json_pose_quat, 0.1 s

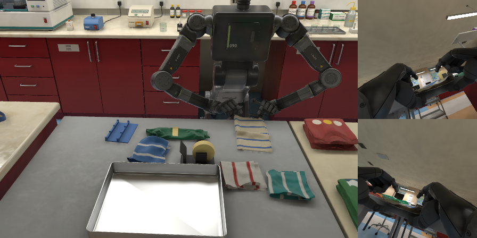R 334 -21 813, 80 53 -28, 33 0 94, 36, tips 15 12 124, 15 82 126, 6 43 74, -10 40 66, -21 39 59. L 332 67 811, 80 -53 -28, -33 0 -94, 34, tips 15 -13 124, 15 -80 125, 6 -43 74, -10 -40 66, -21 -39 60. Base. Camera 1567 -259 1520, -86 -3 -51, -3 100 0
{"right": {"position": [0.334, -0.021, 0.813], "rotation": [0.236, 0.441, 0.668, 0.551], "gripper": 0.036, "thumb": [0.015, 0.012, 0.124], "index": [0.015, 0.082, 0.126], "middle": [0.006, 0.043, 0.074], "ring": [-0.010, 0.040, 0.066], "little": [-0.021, 0.039, 0.059]}, "left": {"position": [0.332, 0.067, 0.811], "rotation": [0.236, -0.442, 0.666, -0.552], "gripper": 0.034, "thumb": [0.015, -0.013, 0.124], "index": [0.015, -0.080, 0.125], "middle": [0.006, -0.043, 0.074], "ring": [-0.010, -0.040, 0.066], "little": [-0.021, -0.039, 0.060]}, "base": [0.000, 0.000, 0.000]}

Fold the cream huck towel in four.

{"right": {"position": [0.334, -0.022, 0.816], "rotation": [0.225, 0.450, 0.671, 0.545], "gripper": 0.030, "thumb": [0.015, 0.016, 0.124], "index": [0.015, 0.077, 0.126], "middle": [0.006, 0.044, 0.074], "ring": [-0.010, 0.040, 0.067]}, "left": {"position": [0.332, 0.067, 0.814], "rotation": [0.224, -0.451, 0.670, -0.545], "gripper": 0.028, "thumb": [0.016, -0.018, 0.124], "index": [0.015, -0.075, 0.125], "middle": [0.006, -0.044, 0.074], "ring": [-0.010, -0.041, 0.066]}}
